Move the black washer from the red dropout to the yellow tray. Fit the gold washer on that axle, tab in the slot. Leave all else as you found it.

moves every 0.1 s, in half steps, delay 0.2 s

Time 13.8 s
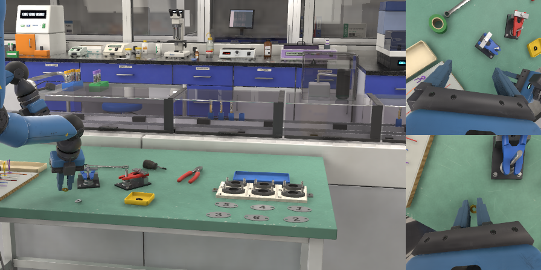C513 R389639658479590538591504542019e369566565 L370607691535592517562490422094e282565641

hold
hold
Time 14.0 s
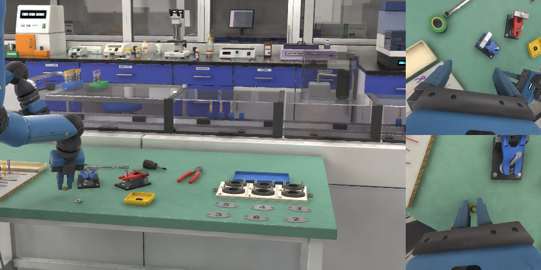C513 R389639658479590538591504542019e369566565 L370607691535592517562490422094e282565641

hold
R500496500
R500494500500498500500
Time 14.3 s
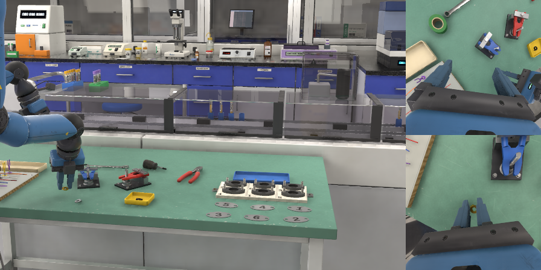C513 R389639658479590538591504542019e369566565 L370607691535592516562490422094e282565641

R502492500498494500500
R506488502498490500500
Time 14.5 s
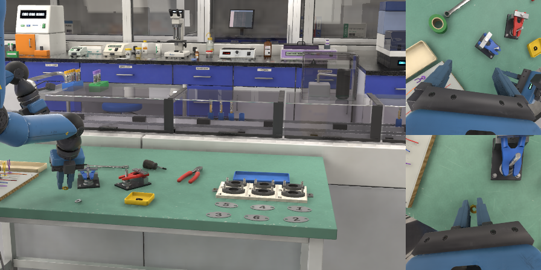C513 R389638658479590538591504542019e369566565 L370607691535592517562490422094e282565641

R514482509498480498500
R519478513498474496500
